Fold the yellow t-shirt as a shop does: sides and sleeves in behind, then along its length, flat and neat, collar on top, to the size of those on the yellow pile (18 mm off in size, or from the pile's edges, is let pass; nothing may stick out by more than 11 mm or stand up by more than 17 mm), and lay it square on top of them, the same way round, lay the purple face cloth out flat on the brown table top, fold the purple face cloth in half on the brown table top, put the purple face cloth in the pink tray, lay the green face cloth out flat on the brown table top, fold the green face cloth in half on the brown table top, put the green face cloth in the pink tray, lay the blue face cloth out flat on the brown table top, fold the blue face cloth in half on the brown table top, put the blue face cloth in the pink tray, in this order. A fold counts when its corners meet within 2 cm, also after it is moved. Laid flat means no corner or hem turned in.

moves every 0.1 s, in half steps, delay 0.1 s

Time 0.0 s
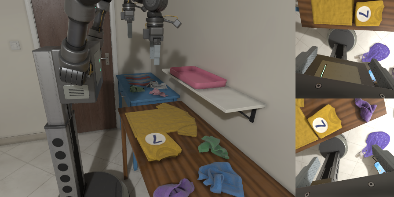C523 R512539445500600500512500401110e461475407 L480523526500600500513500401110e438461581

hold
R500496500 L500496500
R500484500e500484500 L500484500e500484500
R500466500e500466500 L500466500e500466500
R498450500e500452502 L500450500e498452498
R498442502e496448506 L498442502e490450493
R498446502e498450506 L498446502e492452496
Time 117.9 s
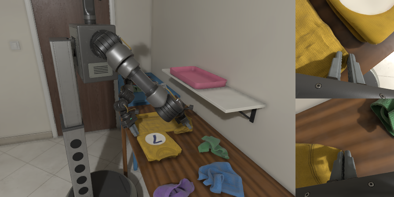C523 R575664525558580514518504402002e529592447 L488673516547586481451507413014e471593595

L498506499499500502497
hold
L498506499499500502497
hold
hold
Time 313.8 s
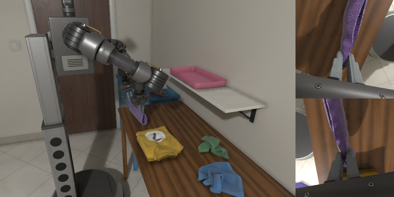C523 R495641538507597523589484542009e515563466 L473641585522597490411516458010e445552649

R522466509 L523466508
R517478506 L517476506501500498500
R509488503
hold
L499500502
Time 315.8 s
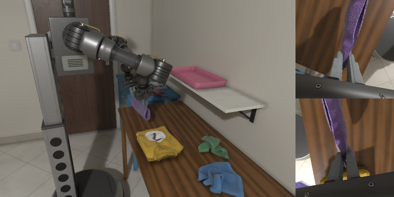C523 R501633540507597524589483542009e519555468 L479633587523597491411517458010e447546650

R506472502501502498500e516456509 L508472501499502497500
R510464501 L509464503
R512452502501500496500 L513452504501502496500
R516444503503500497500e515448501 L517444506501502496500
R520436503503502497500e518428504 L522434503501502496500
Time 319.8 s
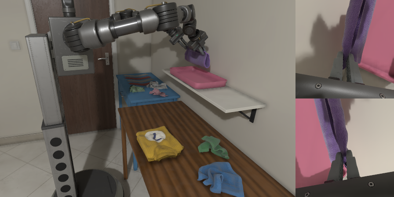C523 R591546550556570545569431523009e523498465 L574546600571570496431569477009e466498623

hold
R498500499 L498498499
hold
hold
hold
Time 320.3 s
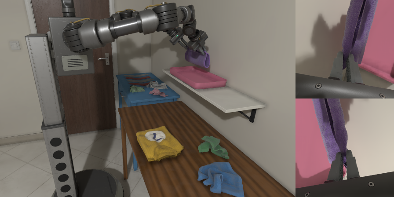C523 R591546551556569545568430522009e523498465 L575546600572569496432570477009e466498623

hold
hold
hold
hold
R502502501 L502504501
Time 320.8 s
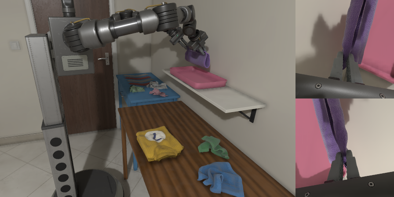C523 R591546551556569545568430522009e523498465 L575546600572569496432570477009e466498623

R506508502 L506508502
R511514504 L510514501
R515518505 L514518503
R517524506503498499500 L518524504
R518528504 L519528506501500498500
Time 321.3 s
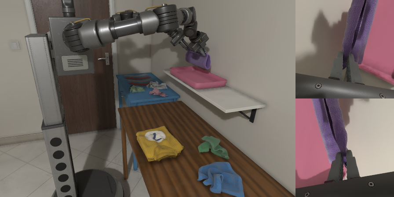C523 R593549551556570545568430522009e524500466 L577549601572569496432570477009e467500621

R518532504501500498500 L518532504
R517534506 L518536504501500498500
R515536507501500496500 L515536505501500498500
R513538504 L511536506501500496500
R508538503 L508538503
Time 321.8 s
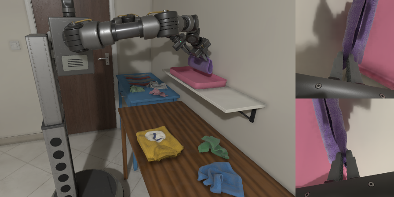C523 R597557552557568546567429522009e525506468 L581557602573568496433570478009e470506618

R504540501 L504540501
R502540501 L502542501499500502500
R500542500499500504500 L500542500499500504500
R498540499498500506500 L496542499498500506500
R492542497497500508500 L492540497498500506500
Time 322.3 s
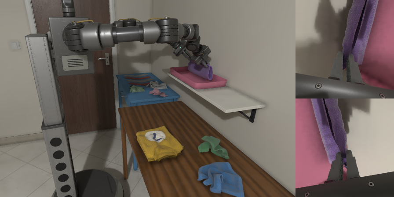C523 R599567553557568546567429522009e525512469 L582567602573569496432570478009e471513616

R485536495498500506500 L485536495497500508500
R475530492498500506500 L475532492497500508500e496500511
R468526489497500508500 L469526492497500508500e493496521
R463526490497500508500 L465522491497500508500
R465524491497500508500e499498485 L463524490497500508500
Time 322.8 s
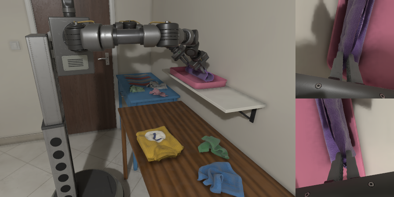C523 R594576551552573545571434524009e526516468 L578576601569573495429566477009e471515618

R468524489497500508500 L465524491497500508500
R470522490497500508500 L467524491497500508500
R467522491497500508500 L470522490498500506500
R471518492498500506500 L472518491498500506500
R475514492498500506500 L473514491500500506500
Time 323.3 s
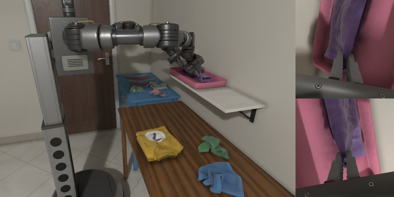C523 R586582549548577543575439525009e526517465 L570582598564576493425561475009e468516624

R481510494 L480510496498500506500
R487506496 L487506496
R492504497501500503500 L492504499499500502500
L496502499
hold
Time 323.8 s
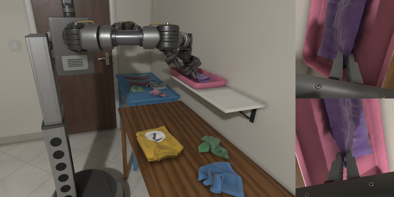C523 R582584548546578542577441525009e526518463 L566584597562578493423558475009e467517627

hold
hold
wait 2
R496502501 L496502499
R492506499 L492506497
R487508496498500499500 L487508496
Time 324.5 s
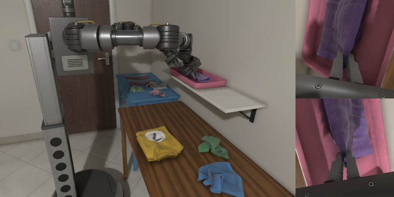C523 R581585548545578543577442525009e526518462 L565585597562578493423558475009e467517627

R485508495 L485510495
R487506496 L486510497
R489506496501500498500 L488508498
R494504498
R496502499
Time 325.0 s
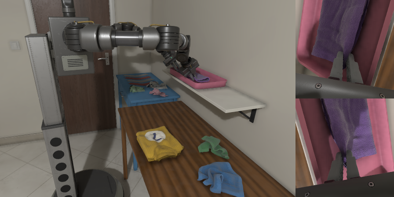C523 R578587547546578542577441525009e526519461 L562587596562578493423558475009e466518629

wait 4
L498500499
hold
hold
hold
R500500500500500500514 L499498502501500498513
R502498501
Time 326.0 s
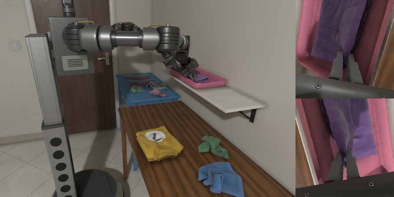C523 R578587547546578542577441525009e525519460 L562587596562578493423558475009e466518629

L500498500
R500496500 L500498500
R496500499499500504500 L498500499499500504500
R494502498497500508500 L496500499497500508500
R494500500496500511500 L494500498496500511500
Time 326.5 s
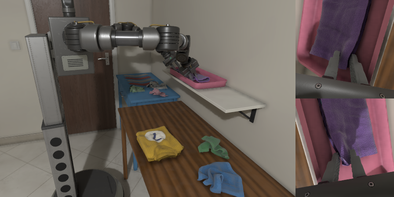C523 R578587547546578542577442526023e526519460 L562587596562578493423558475022e466518630

R494498498495502515500 L494496498495500515500
R492494497494502519500 L492494499494500519500
R491490497493500521500 L492490499494500519500
R491482497494500517500 L491482497496500513500
R493474496497500509500 L492474499497500509500
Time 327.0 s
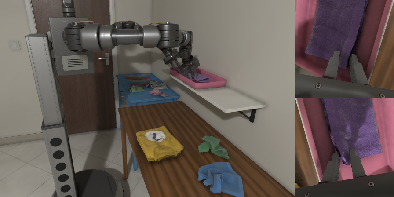C523 R576586546535586538584454527023e526516465 L560586596551585489416547473022e468516625

R493468496498500506500 L492468499
R493466496 L491468501499500504500
R493466496499500502500 L491466501
R494468494499500502500 L491468501499500502500
R496470494 L491468501
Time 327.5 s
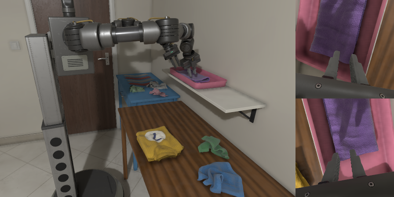C523 R575578545530588537587459528023e525511466 L558579596547588488414542472022e468511624

R494468494501498503500 L491468501497502501500
R494470494e496478486 L491468503
R494468494504498501500 L491470503
R494470494 L489470501498500499500
R494474494 L491474501496500499500
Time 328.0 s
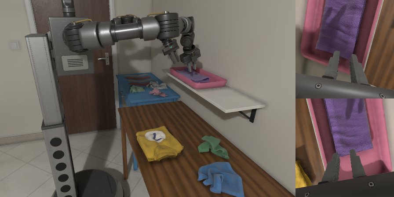C523 R574571544528588538587460528023e525506463 L556571596546588486413541472022e466506626

R496480494 L493480502
R497486497502500501500 L495488503498502499500
R498494499 L497494501
hold
hold
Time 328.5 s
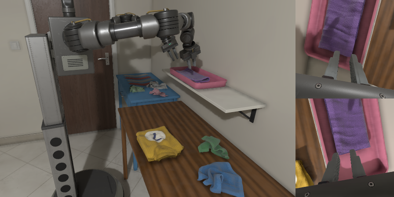C523 R573566542528587540587460528023e524504461 L555567597546587484413541472022e465504629

hold
R489498496 L489496496
R475496492 L477496492
R466494489 L465494491e482490528
R462494487 L461494489
R463494490 L463494490
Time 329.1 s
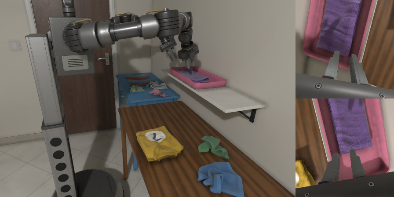C523 R569566541528587540587460528023e524504458 L551566595547587484413541472022e463503632

R472494491 L469496492
R483498494 L483500494
L494500498
hold
hold
